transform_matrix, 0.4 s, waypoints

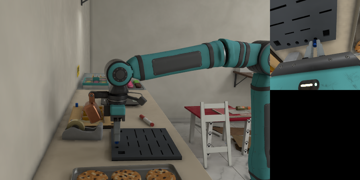R 660 -144 52, 0 0 -100, 33 94 0, 12. Base. Camera 999 682 404, -43 -88 -20, -90 43 3
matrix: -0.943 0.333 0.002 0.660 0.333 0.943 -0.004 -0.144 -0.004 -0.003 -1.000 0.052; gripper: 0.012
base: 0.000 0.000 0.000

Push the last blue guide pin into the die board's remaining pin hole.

matrix: -0.943 0.333 0.002 0.613 0.333 0.943 -0.005 -0.290 -0.004 -0.004 -1.000 0.087; gripper: 0.000
